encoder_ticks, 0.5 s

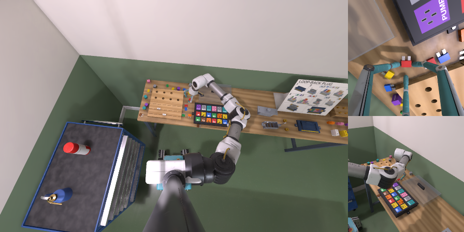R joints 64 37 -71 72 -107 76 96, 628 -153 8, 10 14 -98, -44 89 8, 40, tips 0 -27 200, 23 13 199, -23 13 200. Torso joints 440. Base. Camera 37 -9 1083, 36 0 -93, -1 -100 0
2771,2470,1235,2867,831,2910,3137,40,0,-27,200,23,13,199,-23,13,200,440,0,0,2048

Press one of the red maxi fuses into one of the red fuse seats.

2770,2470,1235,2866,832,2909,3136,13,0,-18,199,16,9,198,-15,8,199,440,0,0,2048
